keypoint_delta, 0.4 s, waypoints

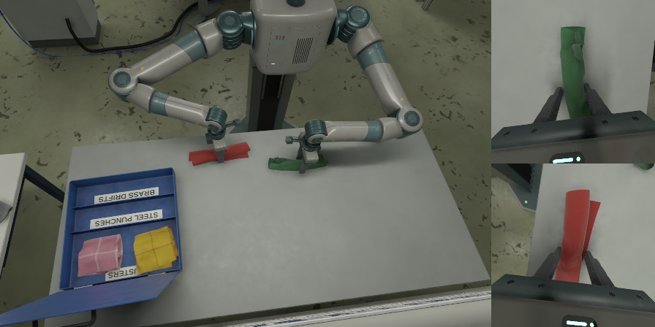R -73 1151 630, 0 100 1, 25 0 -97, 60. L 280 1149 584, 0 100 0, -12 0 99, 56. Base. Camera 2045, 3 89 45, 100 -4 0

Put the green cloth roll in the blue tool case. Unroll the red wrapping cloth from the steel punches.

R500500499502500491497500511 L499501500502500491500499511 B500500500
